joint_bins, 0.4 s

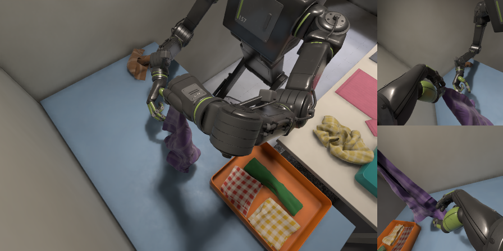R joints 23 16 -29 101 52 -42 52, 523 34 179, 1 93 -37, 100 0 1, 24, tips 15 27 124, 24 66 125, 6 66 125, -10 40 66, -21 39 59. L joints 83 19 -26 49 98 -110 -59, 552 138 411, -5 -34 -94, 13 93 -35, 0, tips 16 -42 122, 23 -56 124, 6 -54 124, -10 -43 56, -22 -42 51. Torso joints 440. Base. Camera 745 349 830, -34 -32 -88, -76 65 5

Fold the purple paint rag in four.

129 124 127 127 123 127 131 64 128 128 128 128 128 128 128 128 128 128 128 128 128 128 128 128 128 128 128 128 128 128 0 128 128 128 128 128 128 128 128 128 128 128 128 128 128 128 128 128 128 128
